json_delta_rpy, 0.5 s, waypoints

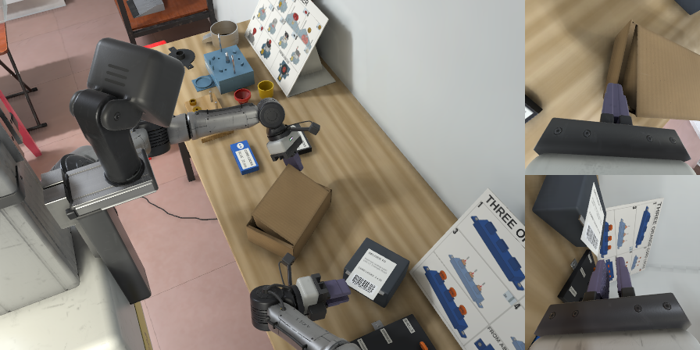R 487 -19 123, 98 -10 -17, 18 11 98, 15. L 560 384 89, 18 -52 -83, -75 -62 23, 0. Base. Camera 198 -435 1116, 20 62 -76, 92 -38 -7

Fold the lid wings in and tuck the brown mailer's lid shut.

{"right": {"position": {"x": 29.1, "y": -11.7, "z": -37.9}, "rotation": {"roll": 3.1, "pitch": 1.1, "yaw": 13.9}, "grip": 0.36}, "left": {"position": {"x": -2.8, "y": -19.7, "z": 63.5}, "rotation": {"roll": 3.1, "pitch": -4.2, "yaw": -3.1}}, "base": {"forward": -0.7, "left": 0.0, "turn_left": 0.0}}
